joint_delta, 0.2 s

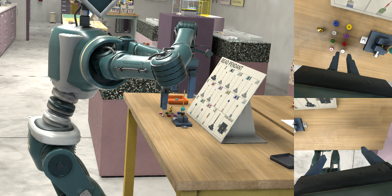R joints 116 78 -89 132 -68 106 -123, 297 -300 1055, 0 -1 -100, 0 -100 1, 110. L joints 86 28 -91 105 -93 88 -115, 417 69 899, -1 0 -100, -21 -98 0, 23. Torso joints 364. Base. Camera -439 -1637 1383, 40 89 -23, 92 -40 6

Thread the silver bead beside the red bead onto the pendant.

R501499501499502502501500 L492502488499488487499500 T498 B500500500
